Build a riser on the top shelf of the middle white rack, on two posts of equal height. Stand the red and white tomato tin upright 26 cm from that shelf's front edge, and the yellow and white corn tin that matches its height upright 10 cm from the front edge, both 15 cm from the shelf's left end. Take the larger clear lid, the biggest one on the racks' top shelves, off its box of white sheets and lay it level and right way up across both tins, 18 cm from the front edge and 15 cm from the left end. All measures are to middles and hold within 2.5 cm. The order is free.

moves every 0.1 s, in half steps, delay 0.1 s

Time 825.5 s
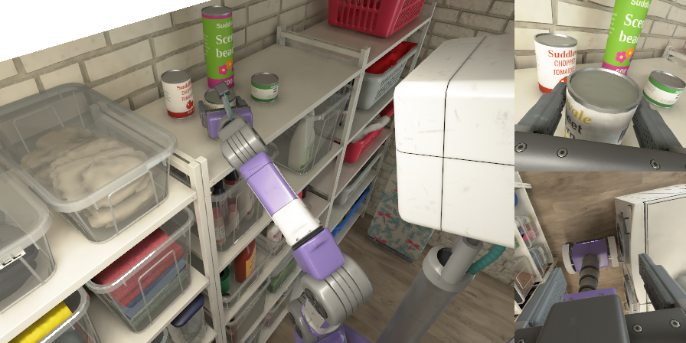C541 R679685387500600500578500438094e650644320 L479602432472514595596500528088e537633327

hold
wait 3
L502498492
L507494481
L512490461
L514488450499500502500
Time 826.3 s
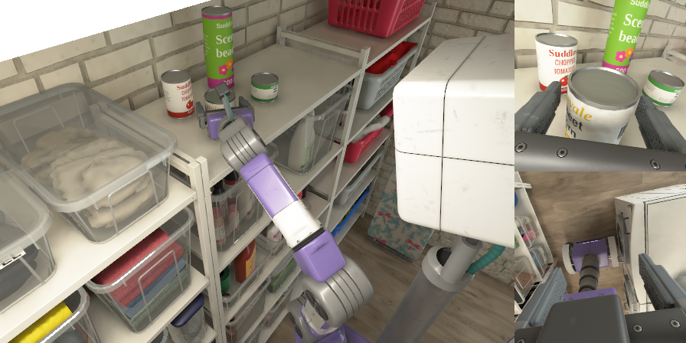C541 R679685387500600500578500438094e650644320 L479602430472514595596500528094e537633326

L510492464e525504489
Le532496512
Le536492526
Le535492531
Le534492532
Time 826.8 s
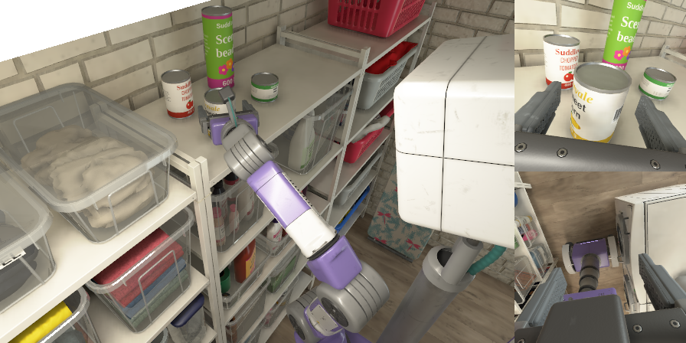C541 R679685387500600500578500438094e650644320 L482600423472514595596501528094e545633326

Le533494534
Le531494537
Le532496540
L502498492500498504497e530498535
L513492459497496512500e539506509
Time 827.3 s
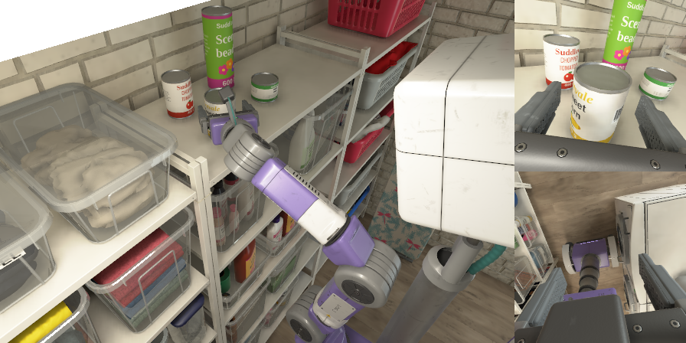C541 R679685387500600500578500438094e650644320 L481600423472514595596501529094e553631336

L523484423497494521500e550514490
L533478403492492533500e558518481
L532480400487490541487e557522483
L523482404484486546500e550520486
L509482407483484548494e540518491
